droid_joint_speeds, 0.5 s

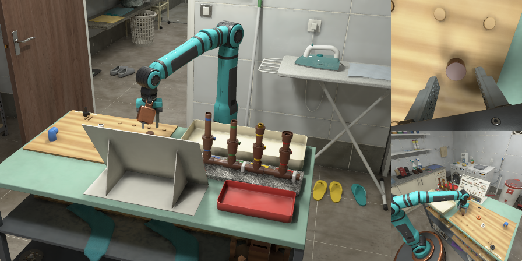R joints -5 -6 109 0 76 -48, 592 47 926, 0 0 -100, -80 60 0, 52. Base. Camera 1665 1472 1811, -61 -65 -46, -73 68 2

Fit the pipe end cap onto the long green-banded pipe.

[0.00, 0.00, 0.00, 0.00, 0.00, 0.00, 0.52, 0.000, 0.000, 0.000]
